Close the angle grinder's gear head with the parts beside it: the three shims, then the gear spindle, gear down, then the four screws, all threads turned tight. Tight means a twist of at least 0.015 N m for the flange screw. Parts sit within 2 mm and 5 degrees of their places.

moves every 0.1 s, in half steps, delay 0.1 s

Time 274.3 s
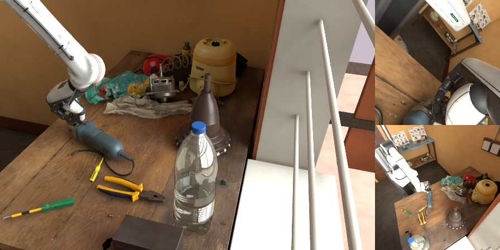C535 R406672501511596526408500540000t524556655i526577657m510563589r486559580l469559573e362533473

R499494498500498500500t501504498i501496498r500501499
R499494498500490500500t500501499i500499499r499500500
R500496498500464500500t500499500i500501500r500499500
R500496498500436500500t500499500i500502500
R502500499500424500500t500497500i500502500
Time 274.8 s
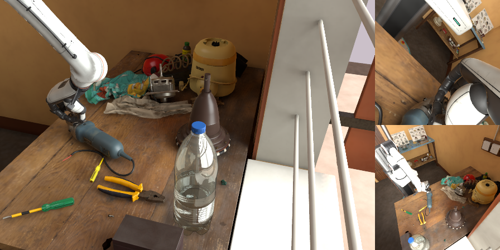C535 R406671501506596529402500521000t525555655i526578657m510564589r486559580l469559572e365535476

R502502499500422500500t500498500m500499504r500499503l500499502
R502502500498420501500m500498510r500498508l500499504
R501500502498424501500i500501500m499497511l500498504
R500500502498454500500m500497506l501498507
R500500500498484500500m500499504r500500503l501498506
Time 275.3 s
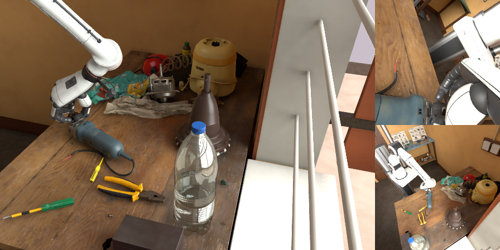C535 R406671501486595527412500453000t524553655i526580657m509561600r486557587l469557577e367539487

R499500498m500500503r500500503l500501504
Rr500500503l501500503
Rm499501502r500500503
Rm500501502r500500503
R498500500m500501502l500499501
